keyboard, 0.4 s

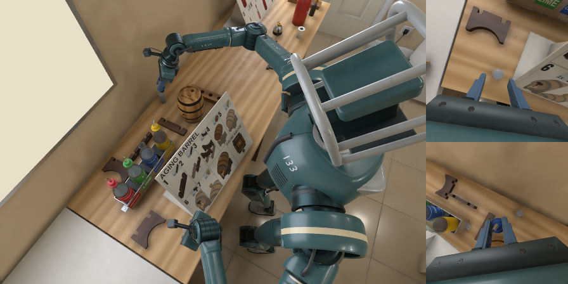R -245 756 688, -46 88 -9, -19 0 98, 21. L -108 873 125, -35 93 15, 42 1 91, 48. Base. Camera 1766, -2 88 48, 100 3 0

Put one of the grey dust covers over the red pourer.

R> a32 r29 s81 q3 x21
